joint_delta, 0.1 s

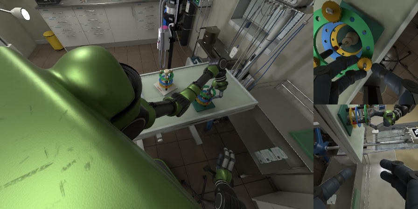R joints -25 -35 144 0 -68 1, 407 -73 198, 90 40 -17, 16 7 99, 49, tips 0 -34 145, 12 33 146, -12 33 146. L joints 5 43 66 42 -106 102, 698 204 167, -1 0 -100, 5 -100 0, 14, tips 0 18 145, 12 -22 148, -12 -5 142. Torso joints 655. Base. Head 52 57. Camera 74 55 812, 34 43 -83, 79 -62 0

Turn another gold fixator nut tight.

R500501499500499500500t500500500i500500500m500500500 L501505492498504496516t500507501i500495500m500482503 B500500500
